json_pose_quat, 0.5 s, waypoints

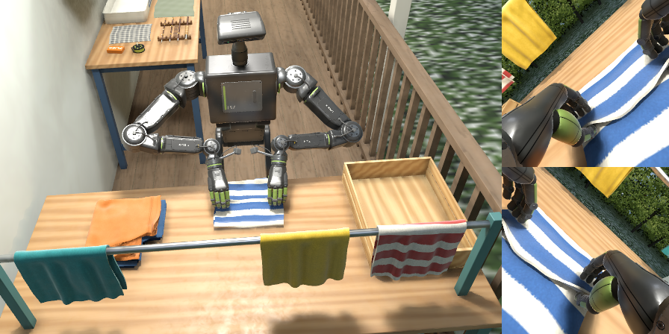R 411 -93 831, 19 5 -98, 96 17 20, 25, tips 15 27 124, 21 67 125, 4 67 125, -13 67 122, -28 70 109. L 415 95 833, 20 -5 -98, -96 17 -20, 25, tips 15 -27 124, 21 -67 125, 4 -67 125, -12 -68 122, -28 -69 110. Base. Camera 1669 -25 2119, -75 2 -66, 6 100 -3
{"right": {"position": [0.411, -0.093, 0.831], "rotation": [0.059, 0.639, 0.763, 0.082], "gripper": 0.025, "thumb": [0.015, 0.027, 0.124], "index": [0.021, 0.067, 0.125], "middle": [0.004, 0.067, 0.125], "ring": [-0.013, 0.067, 0.122], "little": [-0.028, 0.070, 0.109]}, "left": {"position": [0.415, 0.095, 0.833], "rotation": [0.058, -0.639, 0.763, -0.084], "gripper": 0.025, "thumb": [0.015, -0.027, 0.124], "index": [0.021, -0.067, 0.125], "middle": [0.004, -0.067, 0.125], "ring": [-0.012, -0.068, 0.122], "little": [-0.028, -0.069, 0.110]}, "base": [0.000, 0.000, 0.000]}

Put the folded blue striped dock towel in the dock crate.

{"right": {"position": [0.410, -0.093, 0.831]}, "left": {"position": [0.414, 0.095, 0.833], "rotation": [0.059, -0.639, 0.763, -0.084], "middle": [0.003, -0.068, 0.125]}, "base": [-0.002, 0.000, 0.000]}
